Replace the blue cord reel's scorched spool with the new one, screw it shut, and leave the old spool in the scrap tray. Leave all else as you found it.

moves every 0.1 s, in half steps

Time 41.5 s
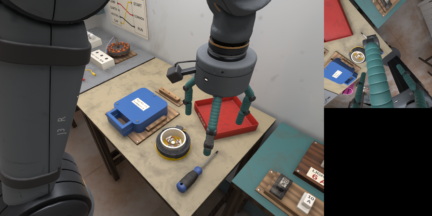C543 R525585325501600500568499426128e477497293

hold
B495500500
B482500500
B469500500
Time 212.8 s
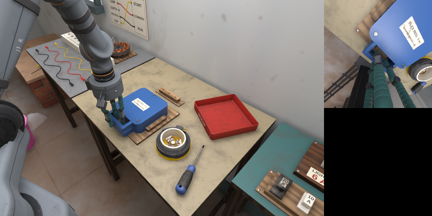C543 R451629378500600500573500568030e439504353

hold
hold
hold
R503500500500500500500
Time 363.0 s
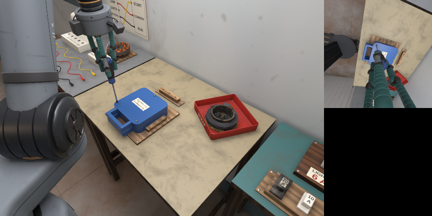C543 R449585398501600502481498598036e447493342

hold
hold
hold
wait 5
R498506501500544500500
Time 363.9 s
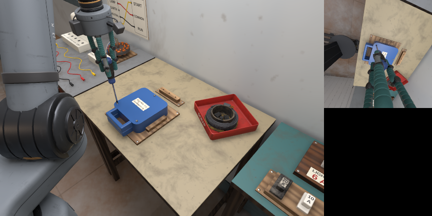C543 R449585398501600502481498598036e447493342

R494508502500588500500
R494508505499604498500
R494508505500608500500
R496508505500608500500
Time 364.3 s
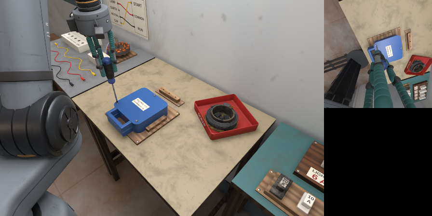C543 R448585398502600501549498587036e444493343

R496508505500610500500
R498508507500608500500
R499508508500608500500
R499508508500608500500e484504512
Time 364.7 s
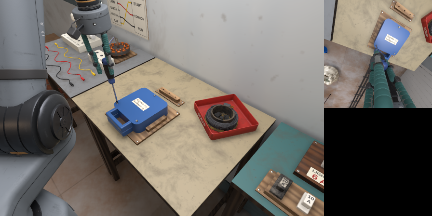C543 R447585400502600499597498525036e442494345

R500508507500608500500
R500508507502606499500
R503508508502606499500
R505508506500608500500
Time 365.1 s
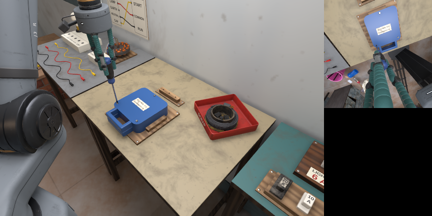C543 R447585401501600498586498449036e440494347

R506508508500610500500
R505508506500608500500
R505508504502608499500
R507508502502608499500
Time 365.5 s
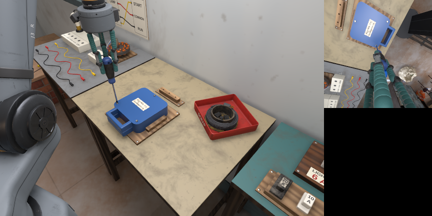C543 R448585402499600498523498403036e439495348

R507508502500608500500
R507508502499608498500
R504508499499608498500
R503508498500606497500
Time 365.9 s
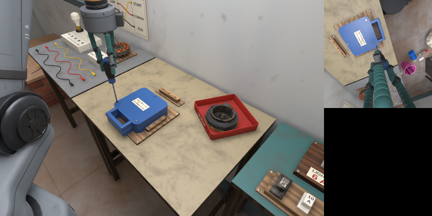C543 R450585401498600499446498416036e438495348

R503508498502606499500
R503508498500610500500
R502506499500600500500
R500498500500554500500
